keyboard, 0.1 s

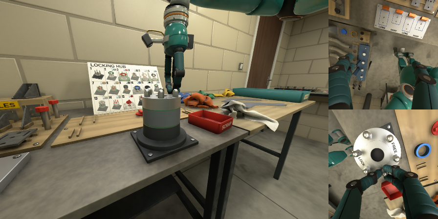R 28 22 311, 0 100 0, -18 0 98, 1, tips 0 -10 145, 12 7 146, -12 8 147. L -460 -242 -172, 0 100 0, 77 0 64, 126, tips 0 75 145, 12 -74 147, -12 -74 147. Base. Head -40 15. Camera 1020, 0 26 97, 100 0 0

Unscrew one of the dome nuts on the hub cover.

R> q13 x1
